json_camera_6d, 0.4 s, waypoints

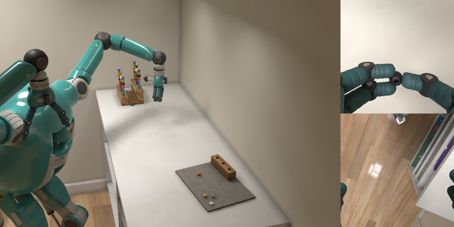R -412 50 1304, -1 90 43, 72 -29 63, 126, tips 0 -75 146, 12 74 147, -12 74 147. L -59 -70 2104, -1 91 42, 24 -41 88, 5, tips 0 13 130, 12 -10 130, -12 -8 130. Base. Camera 1772, 0 -90 -43
{"right": {"position": [-0.412, 0.050, 1.304], "rotation": [-0.697, -0.314, 0.644, 0.717, -0.294, 0.632], "gripper": 0.126, "thumb": [0.000, -0.075, 0.146], "index": [0.012, 0.074, 0.147], "middle": [-0.012, 0.074, 0.147]}, "left": {"position": [-0.059, -0.070, 2.104], "rotation": [-0.970, -0.111, 0.214, 0.241, -0.408, 0.880], "gripper": 0.005, "thumb": [0.000, 0.013, 0.130], "index": [0.012, -0.010, 0.130], "middle": [-0.012, -0.008, 0.130]}, "base": [0.000, 0.000, 0.000]}

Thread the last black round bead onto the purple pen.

{"right": {"position": [-0.413, 0.051, 1.303], "rotation": [-0.695, -0.313, 0.647, 0.719, -0.293, 0.631], "gripper": 0.126, "thumb": [0.000, -0.075, 0.146], "index": [0.012, 0.074, 0.147], "middle": [-0.012, 0.074, 0.147]}, "left": {"position": [-0.059, -0.069, 2.103], "rotation": [-0.970, -0.111, 0.214, 0.241, -0.409, 0.880], "gripper": 0.001, "thumb": [0.000, 0.010, 0.128], "index": [0.012, -0.008, 0.129], "middle": [-0.012, -0.007, 0.129]}, "base": [-0.014, 0.017, 0.000]}
